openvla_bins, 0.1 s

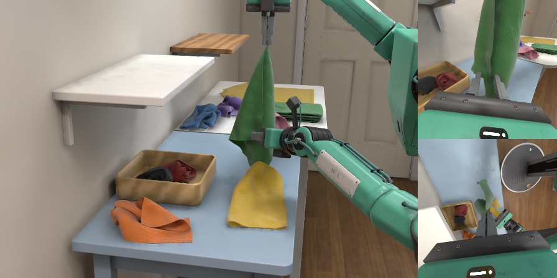R 154 -260 1313, -1 96 29, 98 7 -20, 2. L 138 -6 1309, -47 -7 88, 88 7 47, 30. Base. Camera 1328, 1 -95 -31

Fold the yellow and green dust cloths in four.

128 128 128 128 128 128 2 126 128 131 128 128 128 69 128 128 128
